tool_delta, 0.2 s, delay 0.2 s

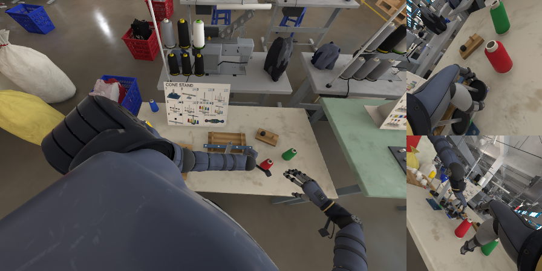R 418 722 145, -34 80 49, -42 -60 68, 96, tips 15 -12 123, 21 106 124, 4 106 125, -13 107 122, -28 104 102. L 272 832 301, -1 100 0, -56 0 -83, 53, tips 15 -9 124, 24 -76 125, 6 -77 125, -10 -43 56, -22 -42 51. Base. Head 44 60. Camera 889, 0 87 50, 100 0 0

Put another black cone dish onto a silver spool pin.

R500500500r500500500 L500500500500500500507t500504500i500496500m500496500r500500500l501501501 B500500500 E499500
